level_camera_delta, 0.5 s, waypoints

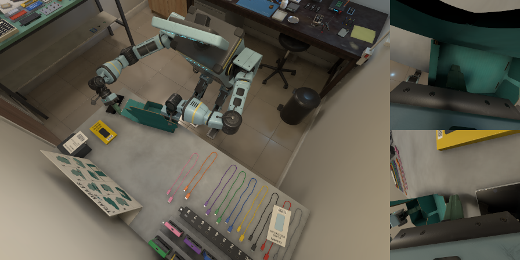R -469 1002 612, 46 74 -49, -74 62 25, 0. L -165 1017 551, -25 97 -4, -92 -23 31, 0. Base. Camera 1883, -1 90 44, 100 1 0

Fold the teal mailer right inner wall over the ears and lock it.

R525476500495502499500 L500508502500500499501 B500500500
